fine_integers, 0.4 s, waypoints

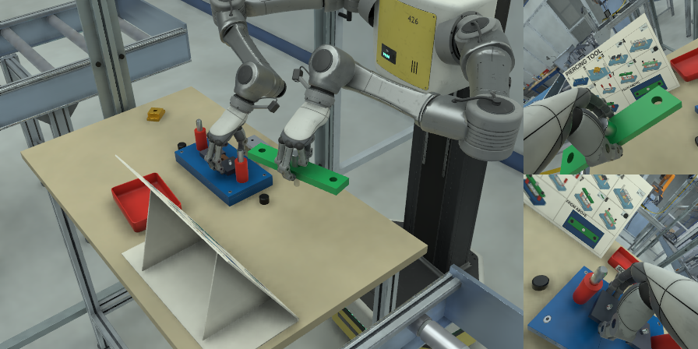R 653 -54 56, 0 0 -100, 99 10 0, 48, tips 13 17 134, 26 81 136, 7 81 136, -11 45 63. L 622 227 196, 0 0 -100, -94 -35 0, 41, tips 14 -21 134, 26 -78 135, 7 -79 135, -11 -47 60. Base. Camera 1211 1151 986, -38 -71 -59, -86 51 -5
65302,-5376,5643,-21020,-23344,14,4827,1297,1652,13418,2552,8092,13559,670,8106,13565,-1083,4459,6280,62228,22657,19649,-25748,17947,49,4149,1369,-2078,13397,2604,-7830,13511,705,-7864,13514,-1073,-4709,6004,0,0,0

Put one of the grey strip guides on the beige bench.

65207,-5407,8037,-21027,-23336,3,3327,1398,4352,12818,2376,6543,13188,615,6625,13151,-1085,4630,6007,62163,22640,19889,-25754,17952,38,2653,1569,-6377,11800,2331,-5554,12814,549,-5713,12728,-1071,-4642,6035,-10,-12,0
